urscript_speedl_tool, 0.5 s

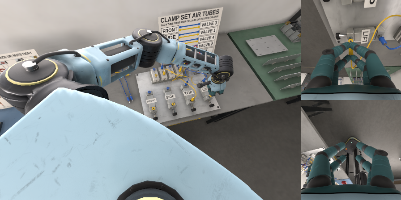R 668 358 -56, -15 99 0, -2 0 -100, 25, tips 19 -20 131, 19 21 131, -19 20 131, -19 -21 131. L 345 571 300, 32 95 5, -14 -1 99, 0, tips 19 3 132, 19 -8 133, -19 -6 132, -19 6 132. Base. Head 35 67. Camera 711, 0 92 39, 100 0 0

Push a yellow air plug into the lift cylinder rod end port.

speedl(in_tool([0.000, 0.000, 0.000, 0.00, 0.00, 0.00]), a=5) # right
rq_move(199) # right
set_thumb([0.000, 0.000, 0.000]) # right
set_index([0.000, 0.000, 0.000]) # right
set_middle([0.000, 0.000, 0.000]) # right
set_ring([0.000, 0.000, 0.000]) # right
speedl(in_tool([0.014, -0.001, 0.036, 0.00, 0.01, 0.00]), a=5) # left
rq_move(255) # left
set_thumb([0.000, 0.000, 0.000]) # left
set_index([0.000, 0.000, 0.000]) # left
set_middle([0.000, 0.000, 0.000]) # left
set_ring([0.000, 0.000, 0.000]) # left
set_base([0.000, 0.000, 0.000])
set_head([0.00, 0.00])
